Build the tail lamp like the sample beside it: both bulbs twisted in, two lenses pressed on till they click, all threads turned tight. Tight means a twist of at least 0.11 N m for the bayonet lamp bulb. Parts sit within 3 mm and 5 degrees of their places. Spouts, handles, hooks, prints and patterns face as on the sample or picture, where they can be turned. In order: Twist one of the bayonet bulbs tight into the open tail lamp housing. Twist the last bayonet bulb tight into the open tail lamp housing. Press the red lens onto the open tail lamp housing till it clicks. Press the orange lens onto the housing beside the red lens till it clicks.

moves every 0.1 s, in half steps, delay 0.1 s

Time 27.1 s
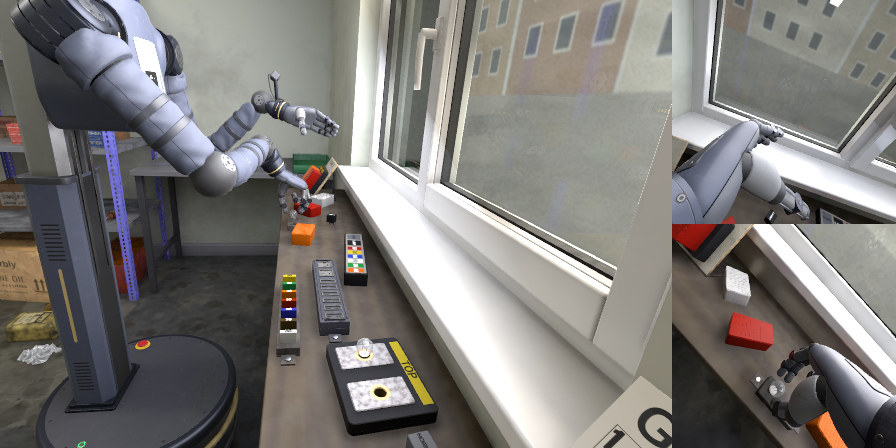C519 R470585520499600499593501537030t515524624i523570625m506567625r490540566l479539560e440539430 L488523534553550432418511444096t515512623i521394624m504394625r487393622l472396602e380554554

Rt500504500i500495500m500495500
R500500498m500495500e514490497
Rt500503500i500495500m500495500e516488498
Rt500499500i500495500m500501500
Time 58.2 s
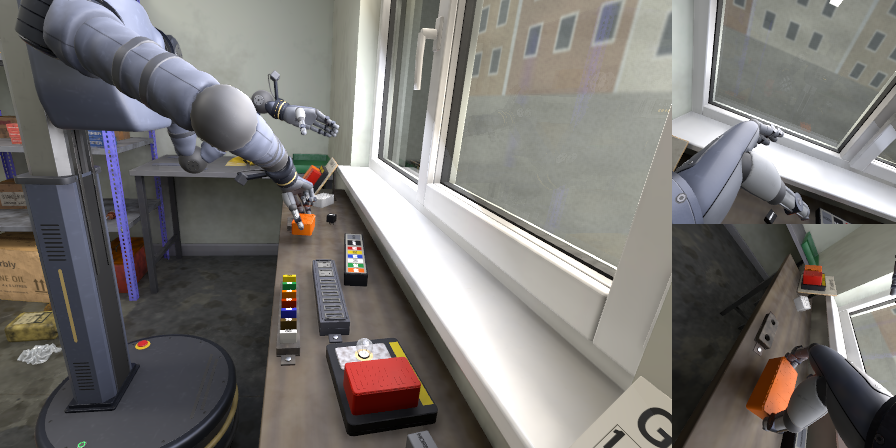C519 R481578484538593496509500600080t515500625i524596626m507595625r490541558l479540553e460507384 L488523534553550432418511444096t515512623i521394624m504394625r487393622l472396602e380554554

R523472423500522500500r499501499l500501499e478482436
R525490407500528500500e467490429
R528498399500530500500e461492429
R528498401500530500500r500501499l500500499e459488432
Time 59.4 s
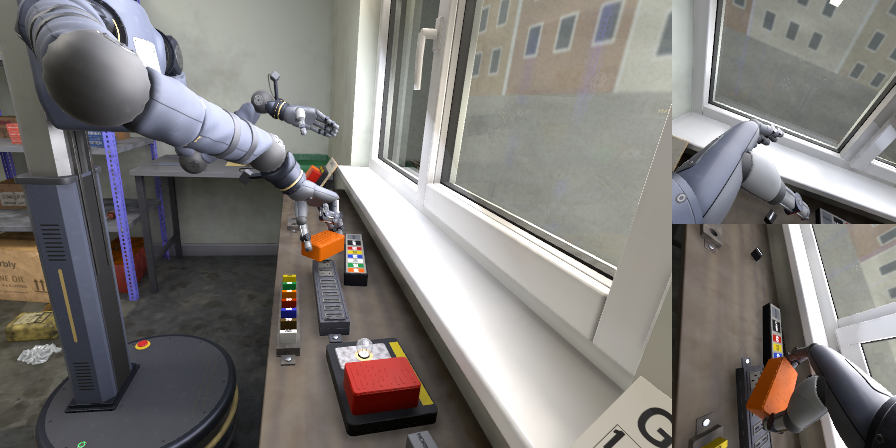C519 R498572422528593475566500575080t515500625i524596626m507595625r490542556l478542551e435497347 L488523534553550432418511444096t515512623i521394624m504394625r487393622l472396602e381554554

R528498399500530500500e467476471
R528498399500530500500
R528498399500530500500
R530498401500528500500
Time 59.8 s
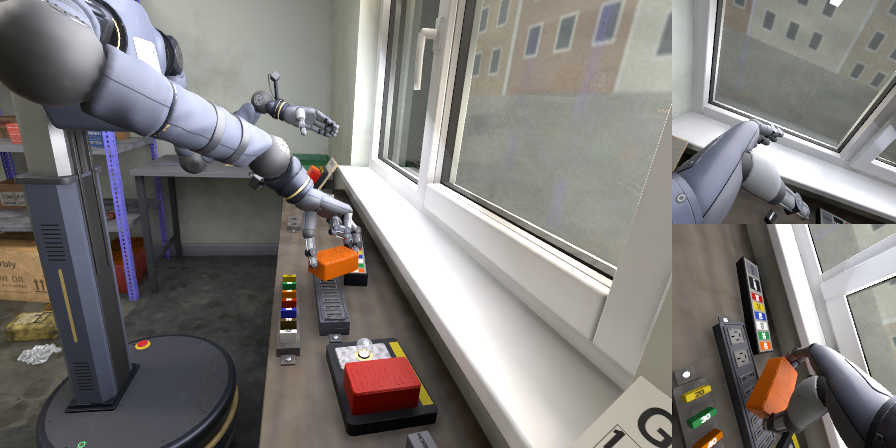C519 R504572400522593470581500559080t515500625i524596626m507595625r490542556l478542551e428493342 L488523534553550432418511444096t515512623i521394624m504394625r487393622l472396602e380554554

R530498401498528500500
R528498401498530500500
R528498401500530500500
R528498401500530500500
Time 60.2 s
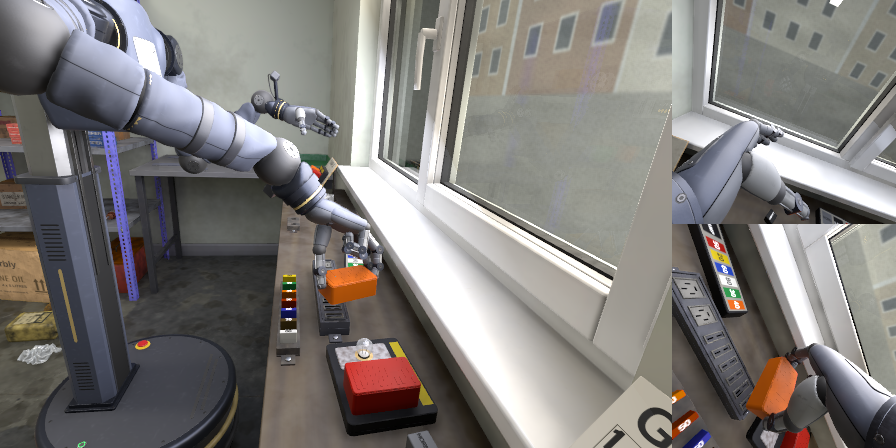C519 R510571379514593465592501540080t515500625i524596626m507595625r490542556l478542551e424491339 L488523534553550432418511444096t515512623i521394624m504394625r487393622l472396602e380554554

R525500411498526500500
R521506426498522500500
R515512450500514498500e508496503
R508514475500508498500e506500503
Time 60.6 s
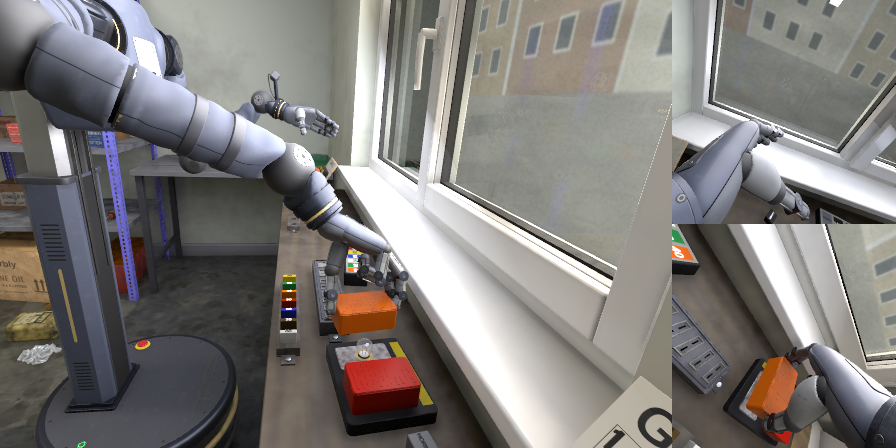C519 R515572360507593463597501522080t515500625i524596626m507595625r490542556l478542551e424491339 L488523534553550432418511444096t515512623i521394624m504394625r487393622l472396602e380554554

R503510492
hold
hold
hold
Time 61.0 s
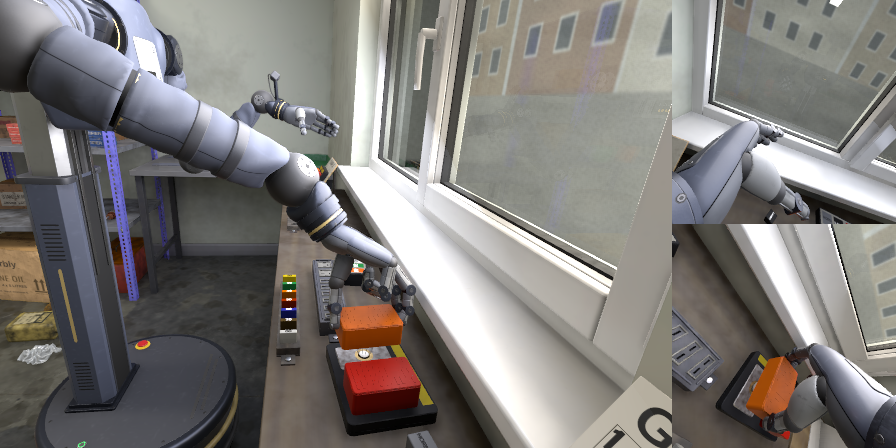C519 R515574359507593463598500520080t515500625i524596626m507595625r490542556l478542551e424491339 L488523534553550432418511444096t515512623i521394624m504394625r487393622l472396602e380554554

R498508500
R496518498
R498522498502500502500
R498522500
R498524500
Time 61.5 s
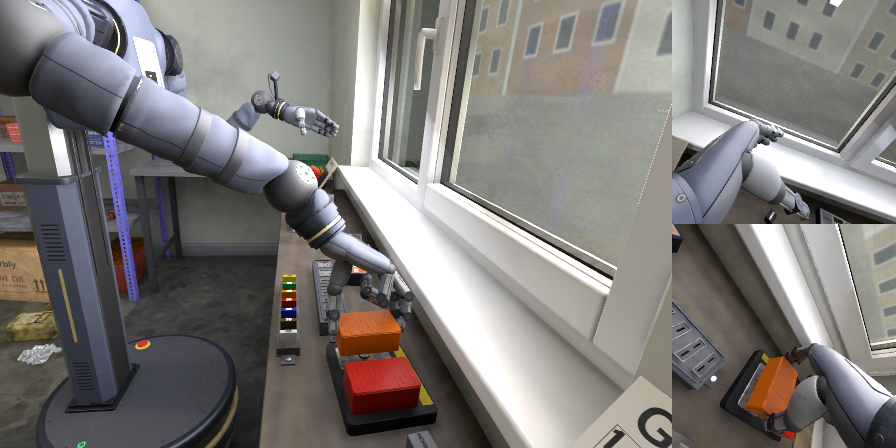C519 R515578358507593464598501520080t515500625i524596626m507595625r490542556l478542551e425493340 L488523534553550432418511444096t515512623i521394624m504394625r487393622l472396602e380554554

R498524500
R500520500
R500518500
R500518500
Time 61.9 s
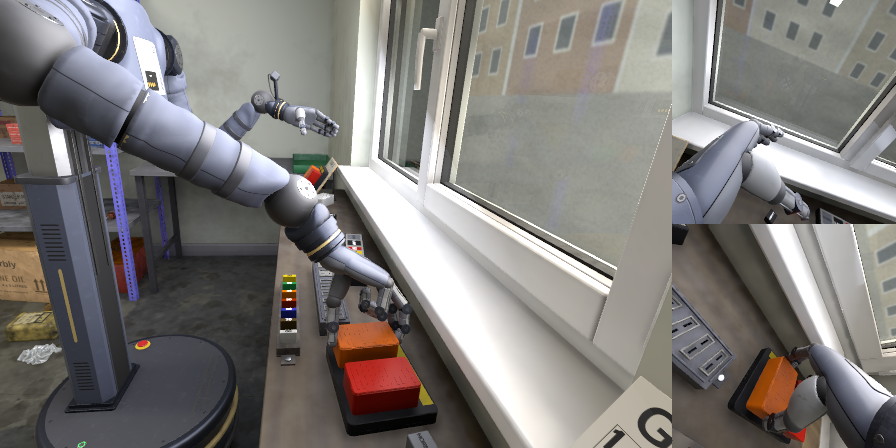C519 R515583358507593464598501520080t515500625i524596626m507595625r490542556l478542551e426495341 L488523534553550432418511444096t515512623i521394624m504394625r487393622l472396602e380554554

R500518500
R498526500
R498532498
R498540498
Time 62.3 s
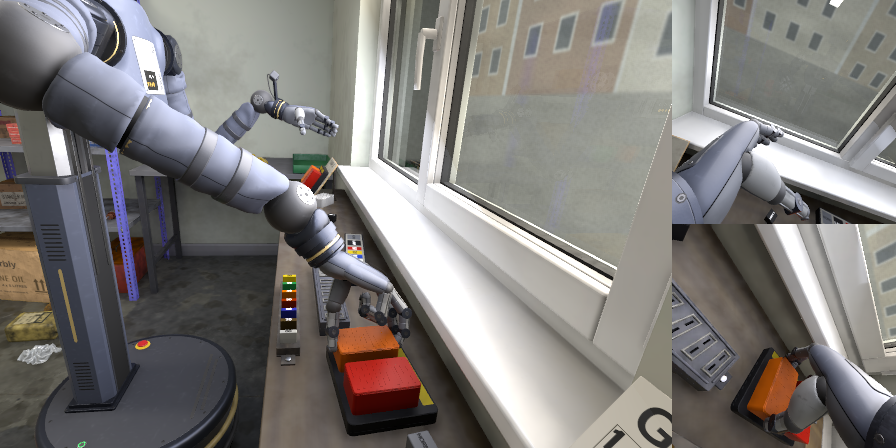C519 R515584359508593464598499520080t512499624i523595626m506595625r490542556l478542551e427496342 L488522534554550432418511444096t515512623i521394624m504394625r487393622l472396602e380554554

R498546496
R496546496
Rt506547495m501479498r500501500
hold
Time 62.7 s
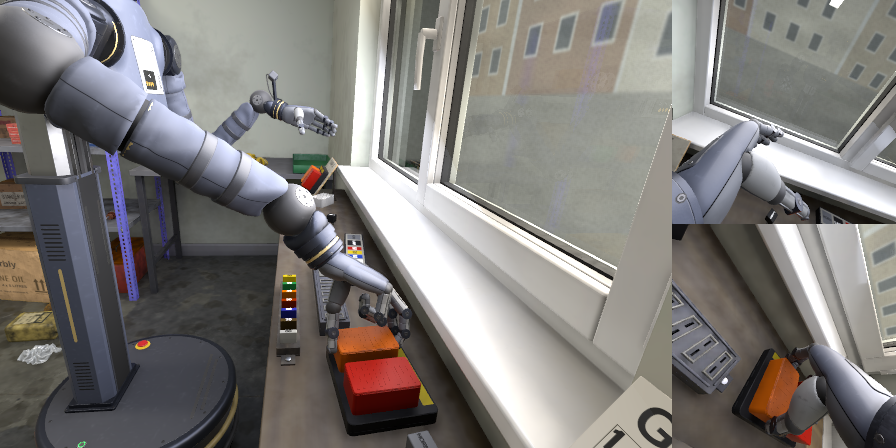C519 R515584359509593463598498519080t510498624i522594626m505594624r490542556l478542551e427497342 L487522535554549432418511444096t515512623i521394624m504394625r487393622l472396602e380554554

hold
R497530494t505536499i500485501m501484500
R497516494t502512501i500495500m500494500
R497508494t500499500i500501500m500501500
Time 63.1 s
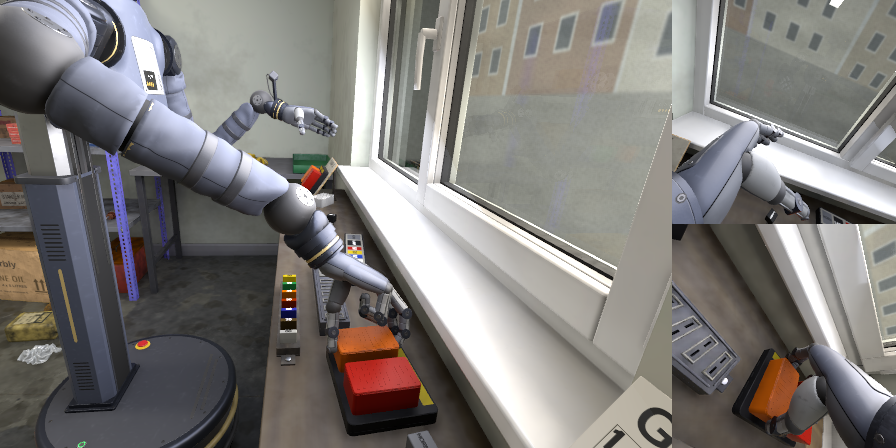C519 R515584359508593463598499520081t511498624i522594626m505594625r490543556l478542551e427497342 L488523534554550432418511444096t515512623i521394624m504394625r487393622l472396602e380554554

R497500494t499498500i500502500m500502500
R498496496t499497500i500503501m500503500
R498494498t499497500i500500501m500503500
R498492500t502494499i500507499m501508500r500498503l500499504
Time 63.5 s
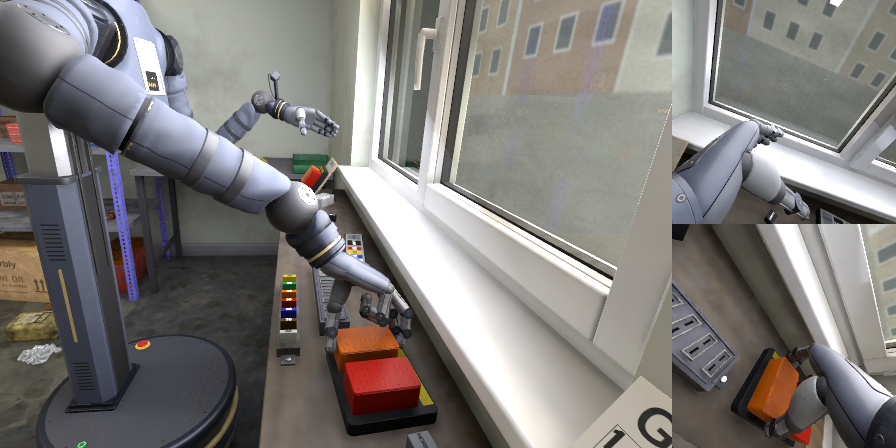C519 R515584359507593464598501520089t510494624i523599626m505598624r490543556l478542551e426496341 L488523534553550432418511444096t515512623i521394624m504394625r487393622l472396602e380554554

R500488500t504496500i501508498m501506501r500499503l500499503
R500476500i501508497r500498506l501498506
R500464500t503499500i501502499r500499504l501500503
R498456498500502498500t502500500i500498501l500500503
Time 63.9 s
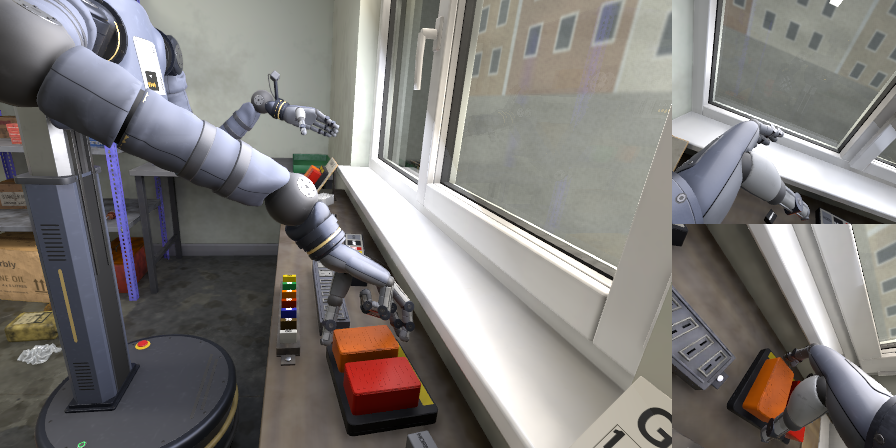C519 R515579358507593464598501520096t514490623i523604625m506604625r490541562l478540556e425494340 L488522534553550432418511444096t515512623i521394624m504394625r487393622l472396602e380554554

R491454495502502496500r500500502l500500502
R470456481503510486500r500500502
R448458465506516475500r500500502
R434468458507520471500r500500502l501500501
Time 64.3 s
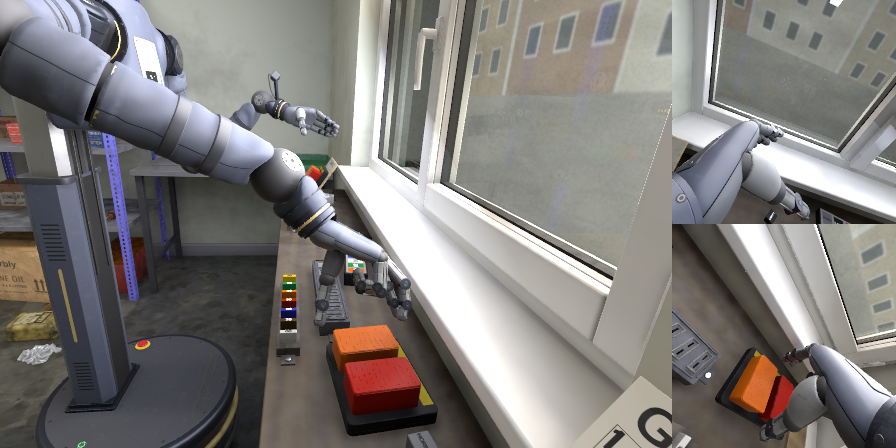C519 R509569354514593465599491514096t515490623i523603625m506604625r490541564l478540558e415488335 L489523534553550432418511444096t515512623i521394624m504394625r487393622l472396602e380554554

R431476457507520469500r500500502
R434482458507520469500
R436484460507520469500l500499501
R438484462507520471500
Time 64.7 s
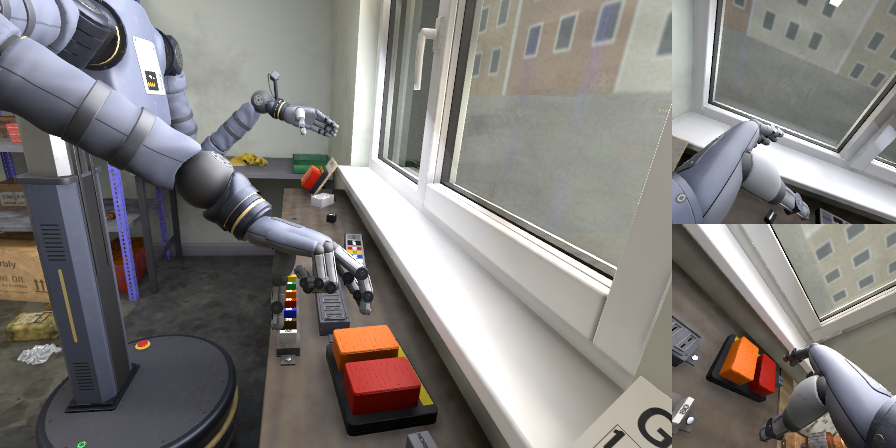C519 R495565345530589466595468498096t515490623i523604625m506604625r490540566l479539559e402480331 L488523534553550432418511444096t515512623i521394624m504394625r487393622l472396602e380554554

R442486464507518473500
R457488472506512477500
R472492483505508485500
R487498491
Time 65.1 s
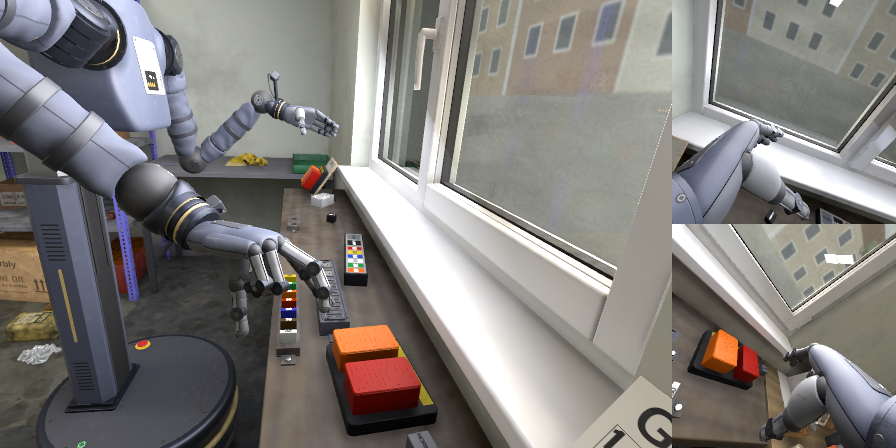C519 R486562340541585467588453488096t515490623i523604625m506604625r490540566l479539560e396475330 L488522534553550432418511444096t515512623i521394624m504394625r487393622l472396602e380554554

R498500496500502498500
hold
hold
hold
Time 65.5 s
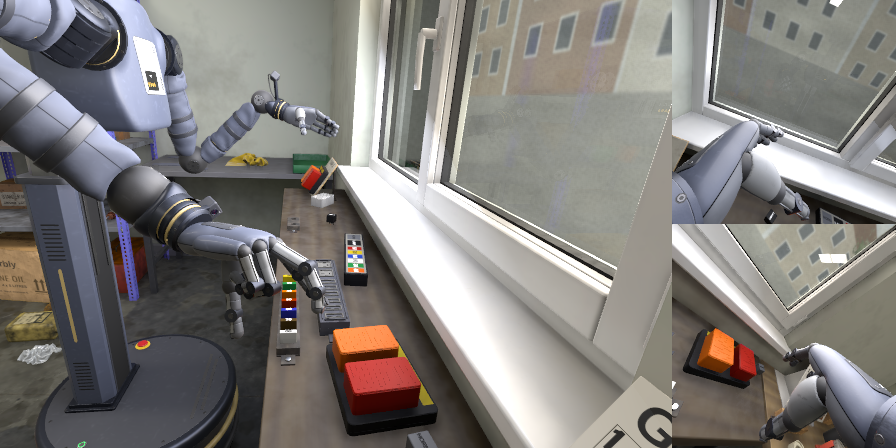C519 R486562339541585466587453487096t515490623i523604625m506604625r490540566l479539560e396475330 L488523534553550432418511444096t515512623i521394624m504394625r487393622l472396602e380554554

R500500502
hold
hold
hold
